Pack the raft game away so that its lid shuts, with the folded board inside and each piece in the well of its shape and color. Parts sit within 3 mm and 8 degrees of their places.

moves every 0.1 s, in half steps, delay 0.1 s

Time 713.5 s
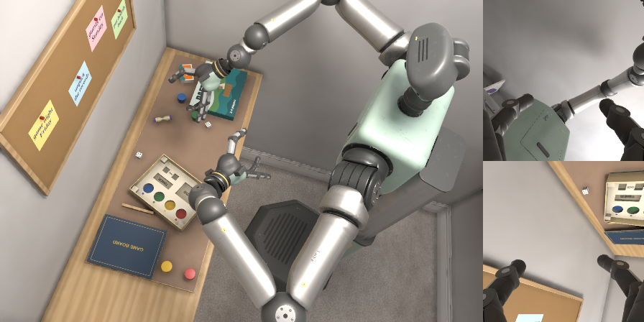C563 R479768439422560480547534419089t500442646i523602629m500548647r477602629e595702496 L536745378554510583435442549076t500552645i523400631m500459647r477400631e559730260

R446522564436560523500m500503500e504602501 L460474451529460428500t500491500m500505500
R459522565436556525500t500503500i500501499r500501499 L452474442530456432500t500491500
R474522565434554526500 L445474432532454434500t500491500
R486522566433552528500 L441478425532454434500t500501500
R500520564431550530500i500502498r500502498e522592488 L437486424531458430500t500494499i500499499m500513497r500499499
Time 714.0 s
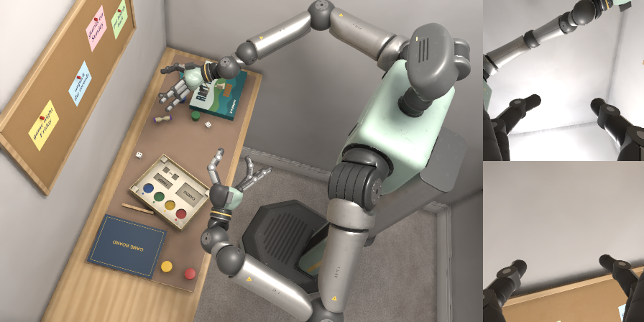C563 R466775455407536498494479402090t500445645i523601631m500552647r477601631e598728496 L521737362507463593401491504059t500541645i523400631m500465647r477400631e598764270

R514520560430550533500e525586483 L433494425532462423500t500499500i500498498m500501500r500498498
R525520555428548533500e525584479 L432506431531468422500t500495500
R536520551428546533500e529580476 L434520439531476420500i500496496r500496496
R548522547430544533500e530576473 L437532450533484419500t500497500
R559528544428544533500e531574469 L439544458534488417500
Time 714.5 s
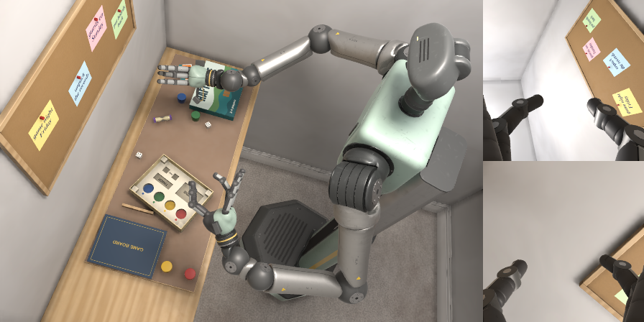C563 R471780471405516525473420447090t500445645i523601631m500552647r477601631e606750491 L501740343449456574423561483054t500538645i523400632m500467647r477400632e617778291

R568532540428544533500e533568469 L446556467534490419500r500497498
R574536538428544533500 L449566470534492419500
R579540535430544533500 L452574473537490420500r500497497
R585548531428544531500 L456582474539488419500r500499499
R587554525425544530500e540552465 L463590477541486419500r500499499
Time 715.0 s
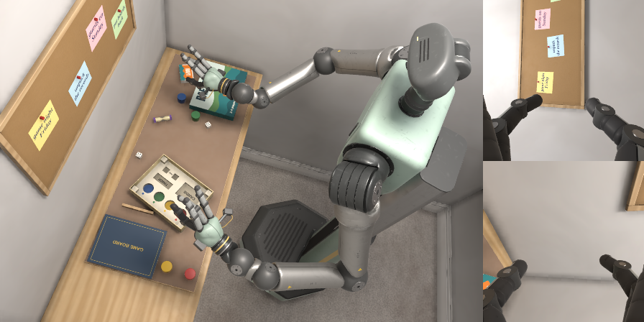C563 R491791482416517552493402520090t500445645i523601631m500553647r477601631e617768482 L485758334419486557488599508053t500537645i523400632m500466647r477398629e618781297

R589556522427544529500e541546467 L467592478539482421500
R589558518427546529500e545544466 L473598476540476423500
R588560514429546527500e549542466 L480600472540472425500
R590562512426546524500e554540469 L487602468538466426500
R589560508425546522500e561536472 L493602467537460428500
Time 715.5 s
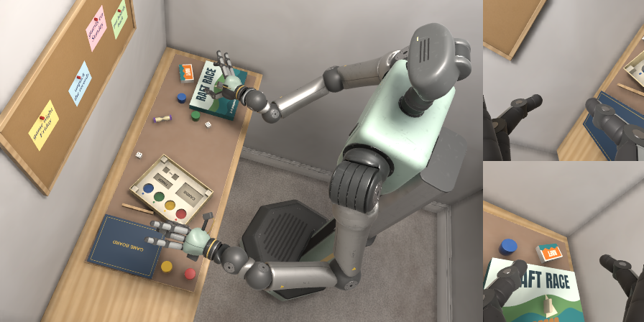C563 R515808487435540565535440572090t500445645i523601631m500553647r477601631e631780474 L477786326414528542548574548053t500537645i523400632m500466647r477397629e611783297

R584554505429544521500e565532473 L499598465536454431500
R580548506432542518500e569530470 L504596462534448433500
R566534506445534512500e561524472 L510586458528446441500
R553520505459526509500 L512578460524446448500
R532508504478516504500 L514560465518452458500
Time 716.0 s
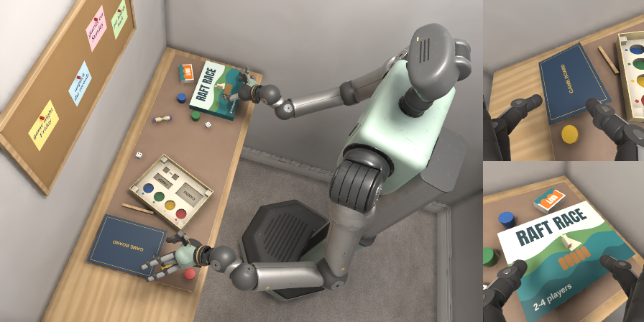C563 R535821489449568553569495572090t500445645i523601631m500553647r477601631e648787467 L478813315429567520544521587053t500537645i523400632m500466647r477397629e601785298

L511544472513460470500
R501500502500500500500 L508524483506476484500
hold
hold
R504496499
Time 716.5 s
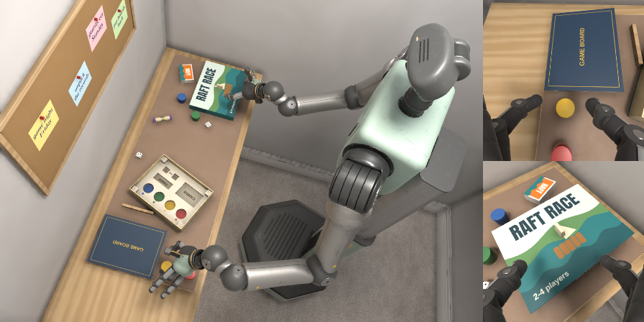C563 R538822489451571551572500569090t500445645i523601631m500553647r477601631e649788466 L480822310439578510525507597053t500537645i523400632m500466647r477397629e598786301

hold
hold
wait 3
L504496501
R504498499
L504496501
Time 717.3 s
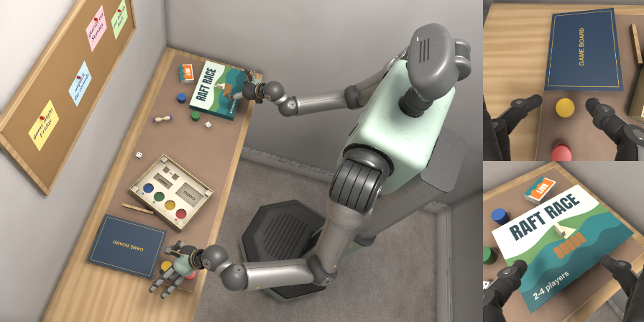C563 R538822489451570551572499569090t500445645i523601631m500553647r477601631e649788466 L480822310439578510525507597053t500537645i523400632m500466647r477397629e598786300

hold
R502498501
R518498504498500501500 L502508499
R548500508 L502530499499500498500
R578500515 L502544501
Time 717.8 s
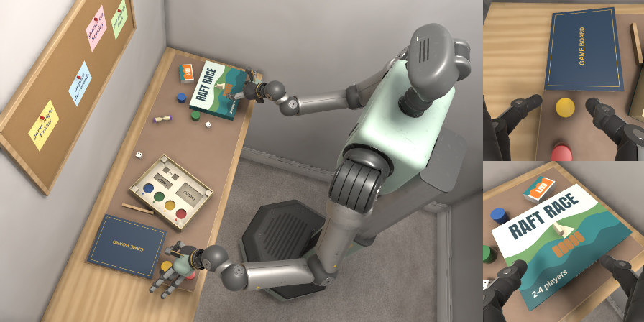C563 R544822490451571551572500569090t500445645i523601631m500553647r477601631e654788466 L480826310440579510525507597053t500537645i523400632m500466647r477397629e598786301

R600500517e598490518 L502542501
R598500518e600484517 L504530499
R578500515e581484510 L502514501
R550500510e552488503
R524500504e525494502 L500498500
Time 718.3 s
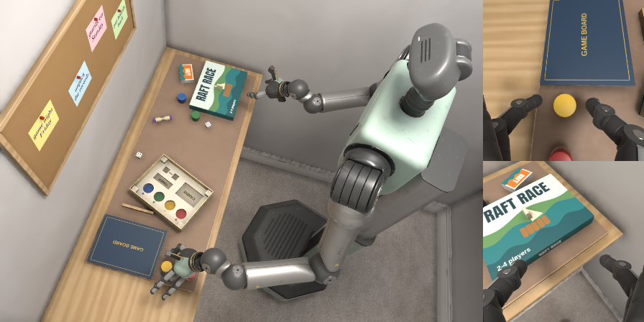C563 R563822493451571551572500569090t500445645i523601631m500553647r477601631e676784469 L480832310439579510525507597053t500537645i523400632m500466647r477397629e600787302

hold
hold
hold
L504526501
L506554500
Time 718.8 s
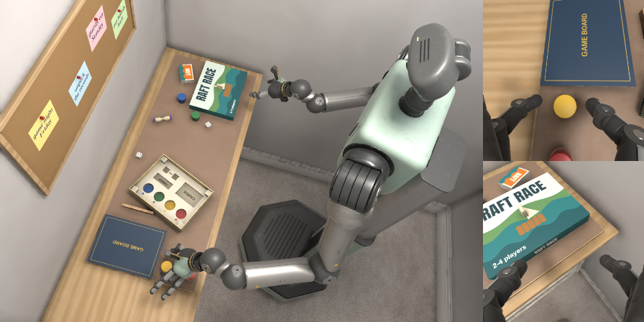C563 R564822493451571551572500569090t500445645i523601631m500553647r477601631e677784469 L480836310440579510525507597053t500537645i523400632m500466647r477397629e600787302

L506562500
L502550499
L502530501
hold
hold
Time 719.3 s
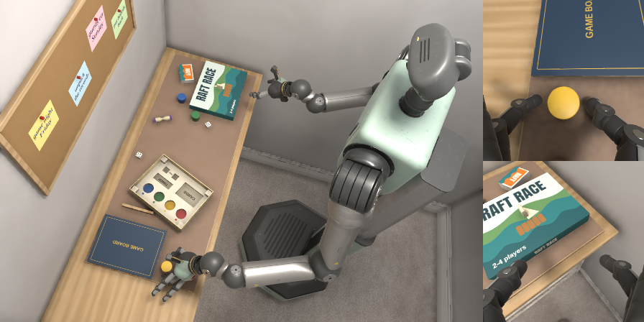C563 R564822493451571551572500569090t500445645i523601631m500553647r477601631e677784469 L480845310439579510525507597053t500537645i523400632m500466647r477397629e602787304

L504498499t500498500i500497497m500502500
Lt500495500m500506500
Lt500491500m500509500
Lt500489500m500511500
Lt500489500m500506500
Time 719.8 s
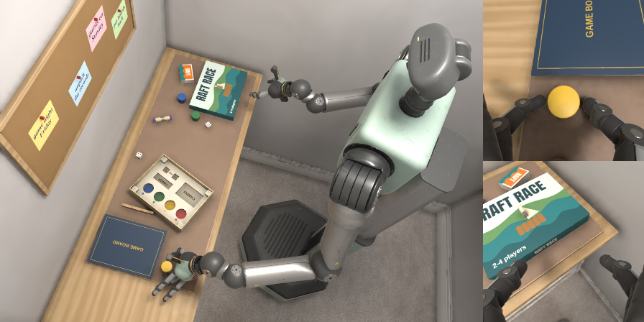C563 R564822493451571551572500569090t500445645i523601631m500553647r477601631e677784469 L481845310439579510525507597036t500529645i523401632m500475647r477397629e602787304

Lt500495500m500505500
Lt500499500m500504499
Lt500499499i500499499m500507498r500504503
Li500500499r500506505
Lt500496499i500501500m500507498r500506505
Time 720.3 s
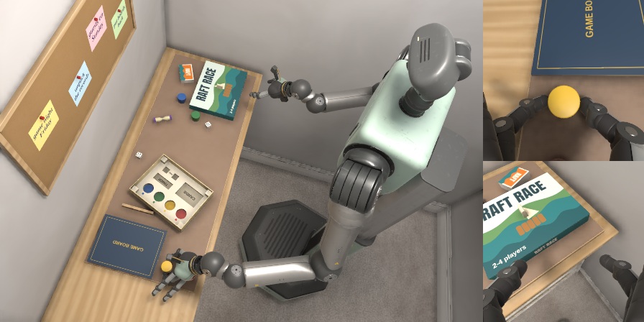C563 R564822493451571551572500569090t500445645i523601631m500553647r477601631e677784469 L481845310439579510525507597034t500528645i523402634m500476647r477400631e602787304

Lm500506499
Li500498499r500504503
hold
L502494499
L502472499i500499499r500502502
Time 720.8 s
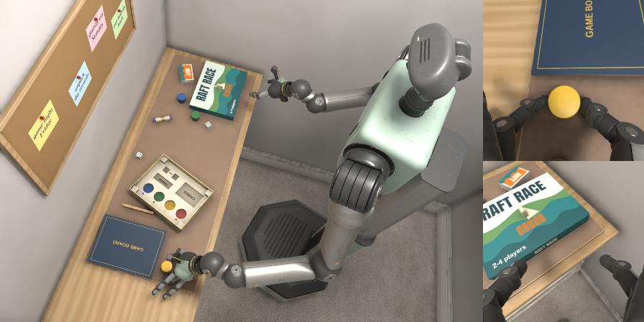C563 R564822493451571551572500569090t500445645i523601631m500553647r477601631e677784469 L481845310439579510525507597034t500527645i523403634m500476647r477405635e602787304

L501444502
L503422510502500501500i500501501e492498494
L502414524i500502501e484500496
L502434553500504500500r500499499e482504511
L499464581500506500500e484510525
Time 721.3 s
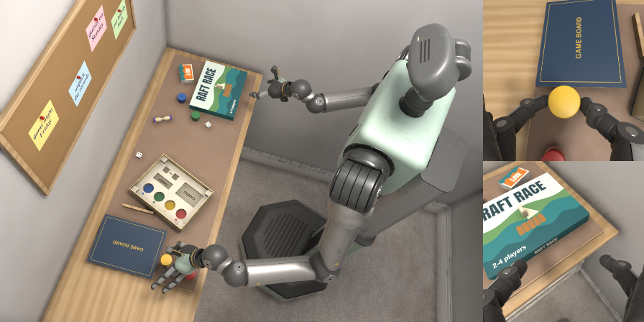C563 R564822493451571551572500569090t500445645i523601631m500553647r477601631e677784469 L480827316439579511526507596034t500527645i523405635m500476647r477407637e600787304

L499484598500506500500i500502501e489510530
L500494601500506500500r500501500
L501498599500508500500
L501498599500508500500
L501498599500506500500e482504509
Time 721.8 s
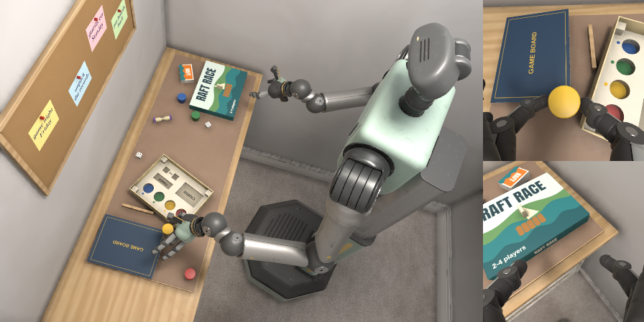C563 R564822494451571551572500569090t500445645i523601631m500553647r477601631e677784469 L480825343440579514532507595034t500527645i523407636m500476647r477407637e597790312

L501500599500506500500e475500500
L498506596501508502500e470498497
L500512585501506502500e466498497
L502524555500504500500e476496494
L502532524e486496493
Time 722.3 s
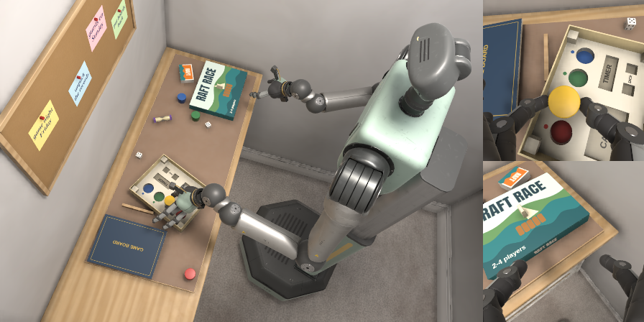C563 R564822494451571551572500569090t500445645i523601631m500553647r477601631e677784469 L479830367441579517537507593034t500527645i523407636m500476647r477407637e590790311

L501522504
hold
hold
hold
L502514499
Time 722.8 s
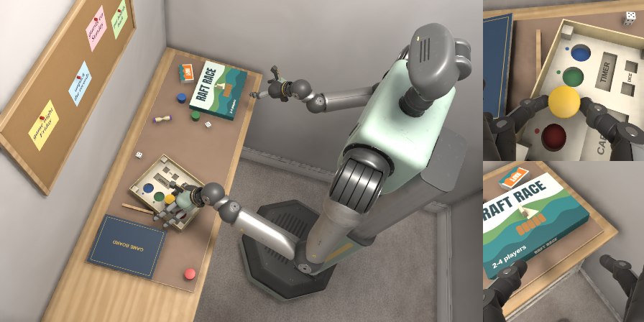C563 R564822493451571551572500569090t500445645i523601631m500553647r477601631e677784469 L479832367441579518537507593034t500527645i523407636m500476647r477407637e589789310

L499530498
L499534498
L501528498
L502514499
hold
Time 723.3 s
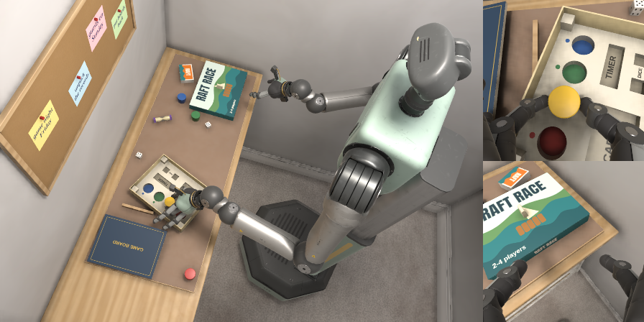C563 R564822494451571551572500569090t500445645i523601631m500553647r477601631e677784469 L479839367441579518537507593034t500527645i523407636m500476647r477407637e589789309

L502498499
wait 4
L501498498
hold
hold
hold
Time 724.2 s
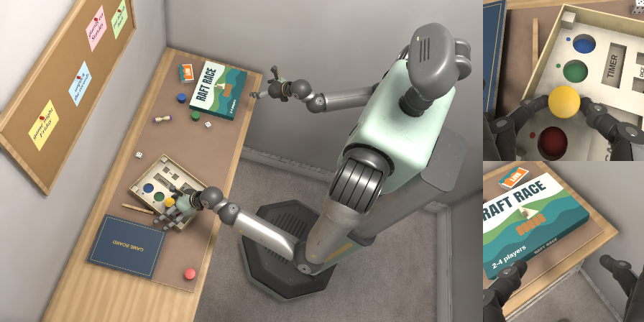C563 R564822494451571551572500569090t500445645i523601631m500553647r477601631e677784469 L479839367441579518537507593034t500527645i523407636m500476647r477407637e589789309

hold
L502502501
L502510501
L502516499
L501512498
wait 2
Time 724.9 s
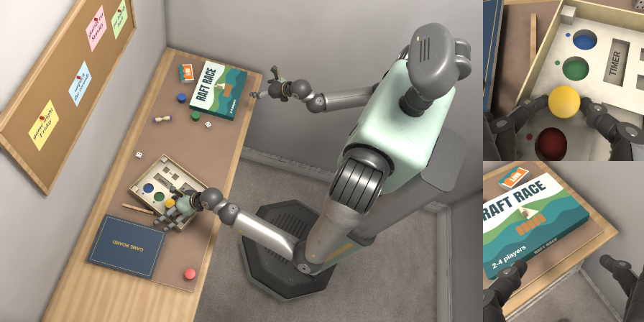C563 R564822494451571551572500569090t500445645i523601631m500553647r477601631e677784469 L479842367441579517537507593034t500527645i523407636m500476647r477407636e589789309

Lt500497499m500505499
Lt500499500m500502500
Lt500501500m500499500
hold
Lt500501500m500499500
Lt500502500m500499500
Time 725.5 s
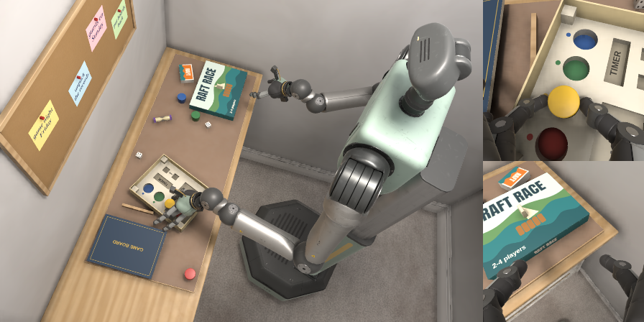C563 R564822494451571551572500569090t500445645i523601631m500553647r477601631e677784469 L479842367441579517537507593036t500528645i523407636m500474647r477407636e589789309

Lt500504500m500497500
Lt500506500m500496500
Lt500506500
Lt500505500
Lt500504500
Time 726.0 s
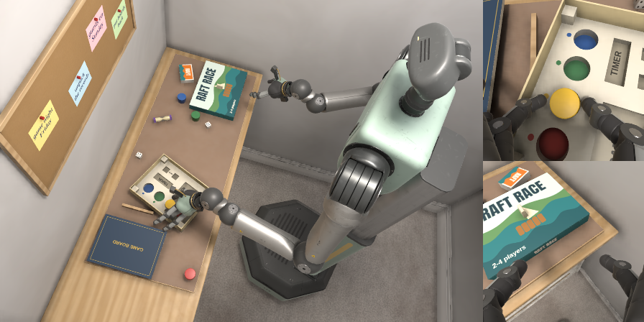C563 R564822494451571551572500569090t500445645i523601631m500553647r477601631e677784469 L479842367441579517537507593045t500534645i523407636m500471647r477407636e589789309

hold
Lm500499499
hold
Lt500501500
L500494500t500499500i500490493r500490493
L500468500m500501500e496500499
L501440504t500497499i500493495m500504499r500493494e497500503
L507426525499506498500t500498500m500502500e493504520
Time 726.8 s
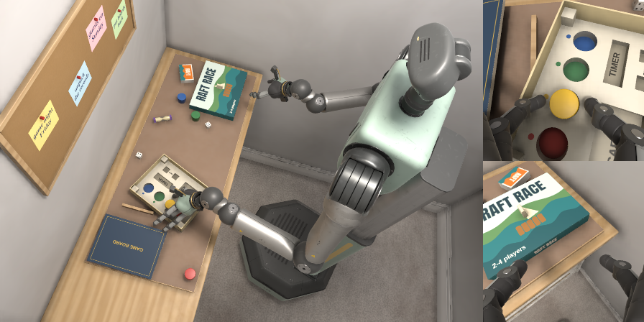C563 R564822494451571551572500569090t500445645i523601631m500553647r477601631e677784469 L479836367441579518537507593045t500534645i523398630m500472646r477398630e589789309

L512428555499514496500t500501500i500499499m500497500r500499499e486510541
L517454580497522495500t500503500m500493500r500498498
L520480598497526495500m500493500
L520494606497528497500r500496496
L520498608499528496500r500497498
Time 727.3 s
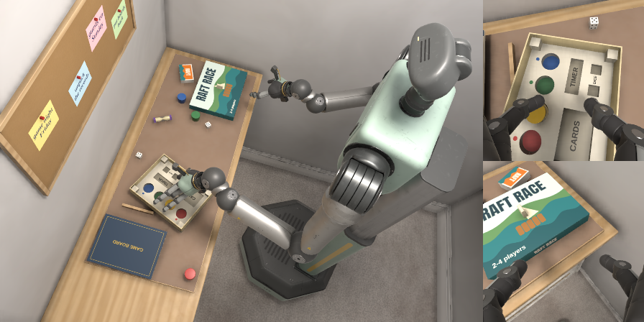C563 R564822494451571551572500569090t500445645i523601631m500553647r477601631e677784469 L483825390449582527555507583051t500536645i523398629m500467646r477401633e583791322

L521498604499528496500e469502554
L522498606499530498500r500496496e467498554
L522498608499530498500r500498498e468496558
L522498608501528498500e470494560
L522498606502528499500
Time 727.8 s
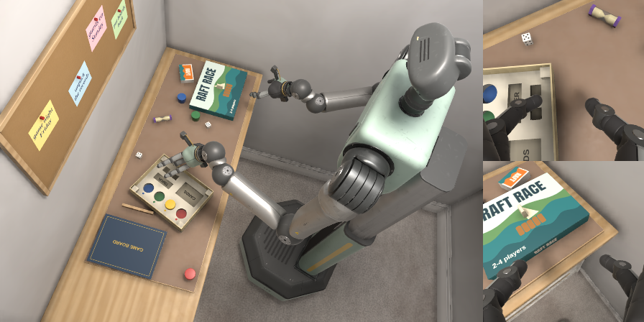C563 R564822494451571551572500569090t500445645i523601631m500553647r477601631e677784469 L488826416459583537574506567052t500536645i523398629m500466646r477398629e575791337

L519498605502528501500
L520498606504530501500
L522498606504530501500
L521498602505528503500e465478555
L519500603505528503500e460474554
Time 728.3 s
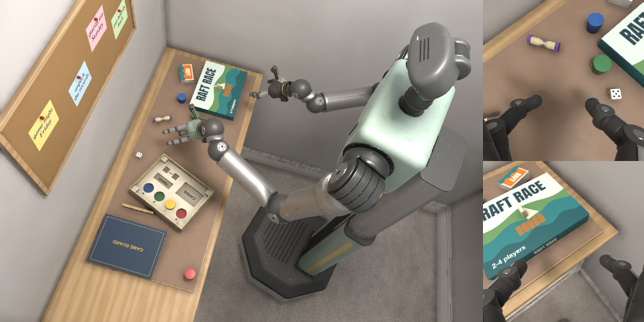C563 R564822494451571551572500569090t500445645i523601631m500553647r477601631e677784469 L493826446470582549589506545053t500536645i523398629m500466646r477398629e567786352

L520510598505526503500e464472553
L517520589505524505500
L511534557505516503500
L505540517
L502528499
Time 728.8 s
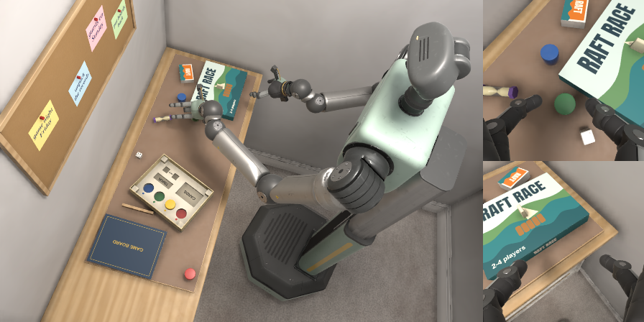C563 R564822494451571551572500569090t500445645i523601631m500553647r477601631e677784469 L497832468478579557596507527053t500536645i523398629m500466646r477398629e560781362

hold
hold
hold
L501524496
L501548496
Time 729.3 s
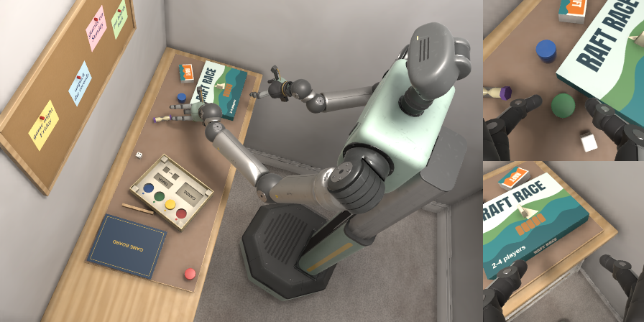C563 R564822494451571551572500569090t500445645i523601631m500553647r477601631e677784469 L497834468478579558596507527053t500536645i523398629m500466646r477398629e560781362

L500554494
L499542496
L501522498
hold
hold
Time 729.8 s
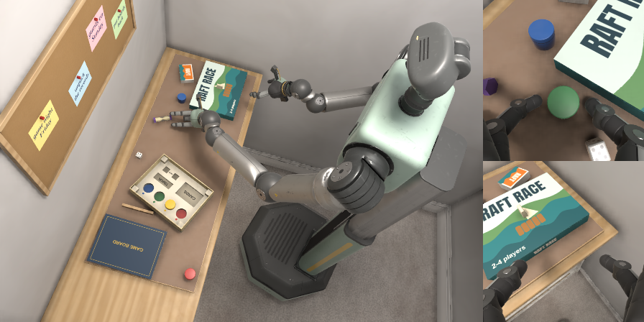C563 R564822494451571551572500569090t500445645i523601631m500553647r477601631e677784469 L497845468478579558596507527053t500536645i523398629m500466646r477398629e560781363

L501498498t500499500m500501500
Lt500495500m500505500
Lt500492500m500508500
Lt500489500m500511500
Lt500499500m500501500
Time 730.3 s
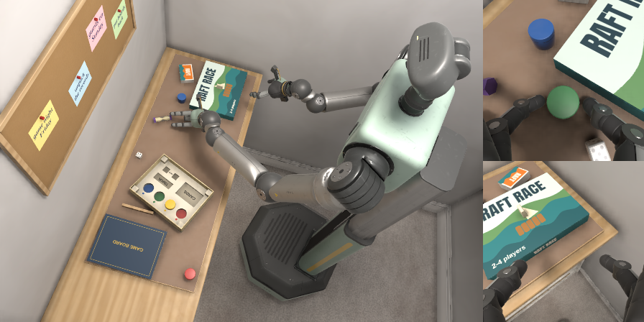C563 R564822494451571551572500569090t500445645i523601631m500553647r477601631e677784469 L497845468478579558596507527040t500530645i523398629m500473646r477398629e560781363

Lt500497500i500503502m500504500r500503503
Lt500497499i500504503m500504499r500506505
Li500505504
Li500505504r500503503
Lt500498500r500503503
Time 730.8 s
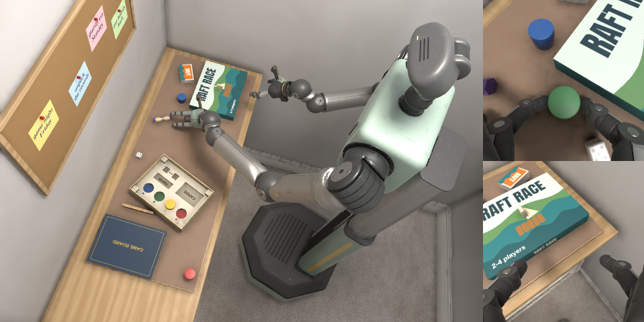C563 R564822494451571551572500569090t500445645i523601631m500553647r477601631e677784469 L497845468478579558596507527035t500528644i523403634m500475646r477403634e560781363

Li500504503r500503502
Lr500501501
Lr500499499
hold
hold
L501468498
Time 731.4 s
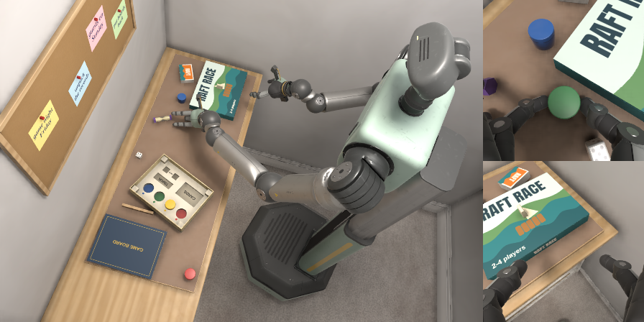C563 R564822494451571551572500569090t500445645i523601631m500553647r477601631e677784469 L497845468478579558596507527035t500528645i523406636m500475646r477406636e560781363

L501438496
L498416486500496500500e501504487
L494416469500492500500
L482436439500484500500
L475468412500476500500
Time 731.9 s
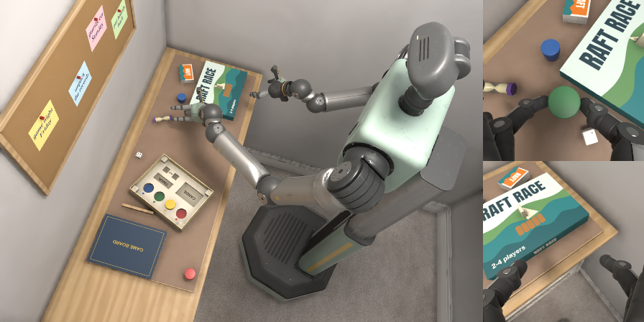C563 R564822494451571551572500569090t500445645i523601631m500553647r477601631e677784469 L495827461474579556594507533035t500528645i523406636m500475646r477406637e563783357

L471488398500472500500
L469494397500470500500
L471498398500470500500e519516439
L472500400500472500500e517512440
L469500398500472500500e519510445
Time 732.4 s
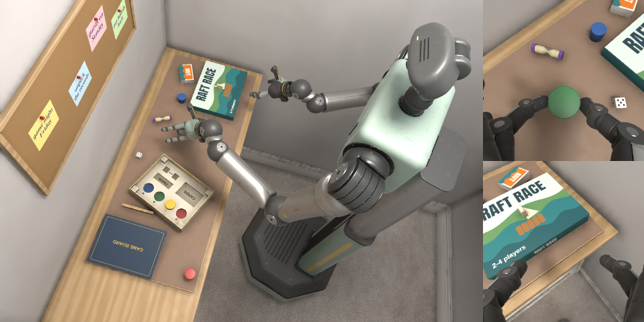C563 R564822494451571551572500569090t500445645i523601631m500553647r477601631e677784469 L488825436461579548583507555035t500528645i523406636m500475646r477406637e569789341

L470498400500470500500e518508450
L469498398500470500500e518506450
L469498398500472500500e516502452
L470500400500472500500
L469498398501470502500
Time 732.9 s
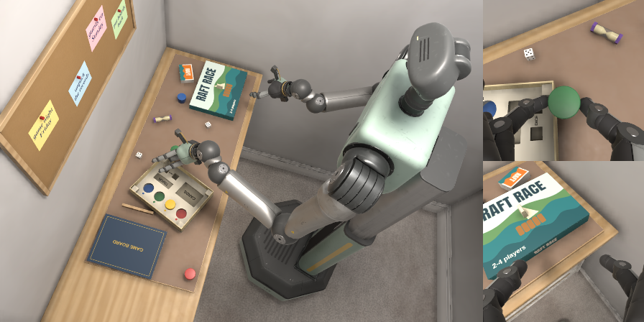C563 R564822494451571551572500569090t500445645i523601631m500553647r477601631e677784469 L478826405449579535563507577035t500528645i523406636m500475646r477406637e575790328

L470498400501470502500
L470500400500472500500
L470502402500472500500e503496466
L475508412500474500500
L482524439498482501500
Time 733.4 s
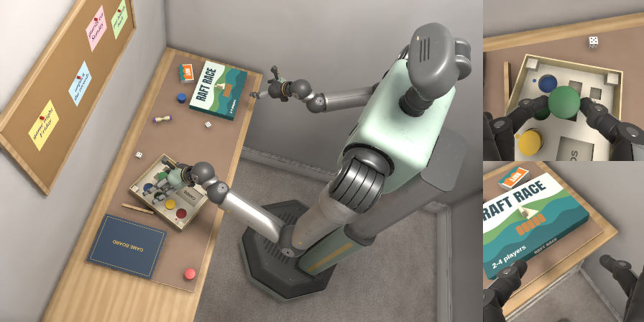C563 R564822494451571551572500569090t500445645i523601631m500553647r477601631e677784469 L469827379442579520540506591035t500528645i523406636m500475646r477406637e578790319

L492532469498490501500
L499522488
hold
hold
hold
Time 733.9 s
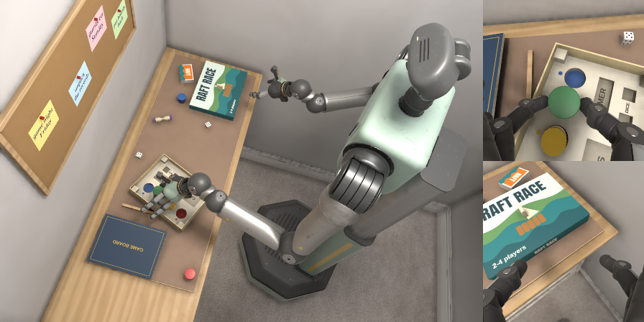C563 R564822494451571551572500569090t500445645i523601631m500553647r477601631e677784469 L468832375441579517536507593035t500528645i523406636m500475646r477406637e578789317

L502516501
L501534502
L502538501
L502528499
L502516499
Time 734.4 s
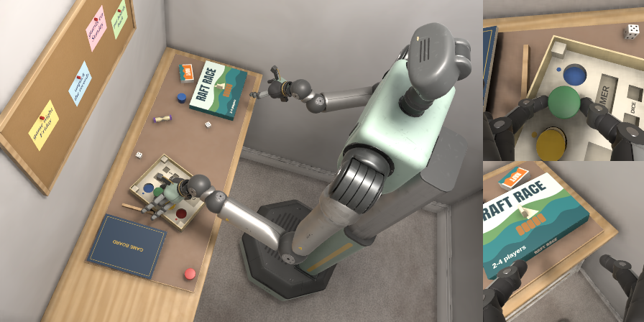C563 R564822494451571551572500569090t500445645i523601631m500553647r477601631e677784469 L468838375441579517536507593035t500528645i523406636m500475646r477406637e578789316

hold
hold
hold
L502500499
L502502499
L502508499
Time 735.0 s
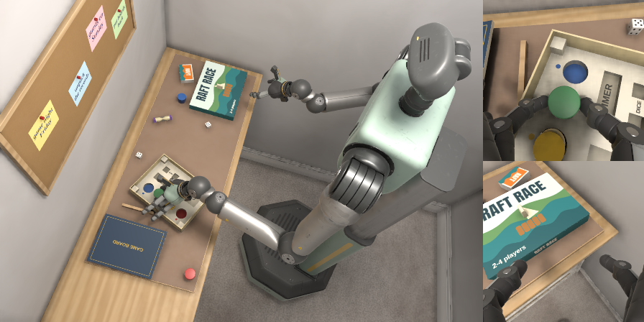C563 R564822494451571551572500569090t500445645i523601631m500553647r477601631e677784469 L468840375441579517536507593035t500528645i523406636m500475646r477406637e578789317

L502514499e495498495
L504510499
L501502498
hold
hold
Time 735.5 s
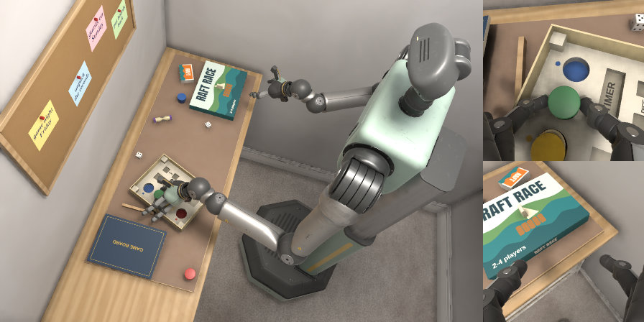C563 R564822494451571551572500569090t500445645i523601631m500553647r477601631e677784469 L468842375441579517536507593035t500528645i523406636m500475646r477406637e577789316

Lm500501500r500498499
Lt500501500m500501500r500499500
Lm500499500
hold
Lt500502500m500498500
Lt500502500
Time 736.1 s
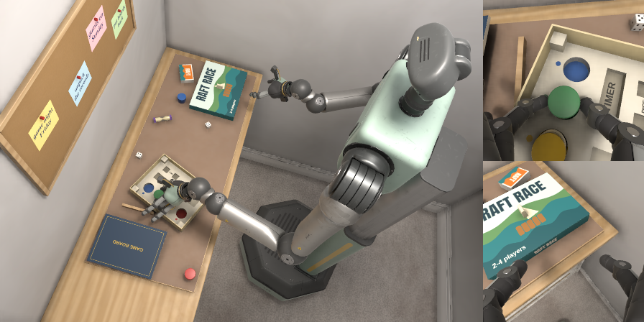C563 R564822494451571551572500569090t500445645i523601631m500553647r477601631e677784469 L468842375441579517536507593037t500529645i523406636m500474646r477407637e577789316

Lt500503500m500498500
Lt500503500
Lt500503500
Lt500503500
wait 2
L502472499
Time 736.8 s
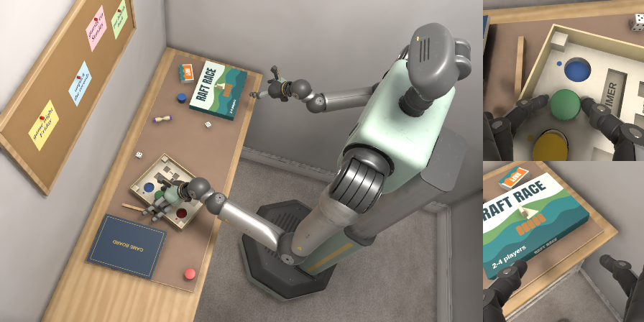C563 R564822494451571551572500569090t500445645i523601631m500553647r477601631e677784469 L468842375441579517536507593041t500531644i523406636m500473646r477407637e577789316

L505442503t500500501i500491493m500501500r500491492
L511424518501496498500t500496500m500503500
L523426540501494498500
L534448566501490498500t500495500e473494507
L545476585501488496500t500494499i500500499m500508498e453488502
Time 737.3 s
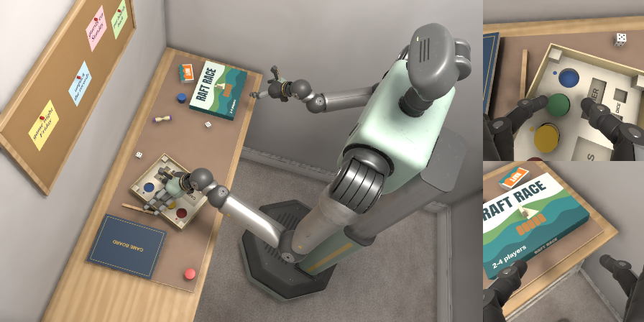C563 R564822494451571551572500569090t500445645i523601631m500553647r477601631e677784469 L472826384441580515532506594036t500529645i523398629m500475646r477403634e576789318

L549492593500488494500t500483495i500504503m500525491r500498498e442486509
L549498593502488493500t500499500i500499500m500499501r500495495e438484523
L549500591503486495500e437482535
L551498590503486495500e440482547
L552498594502486493500
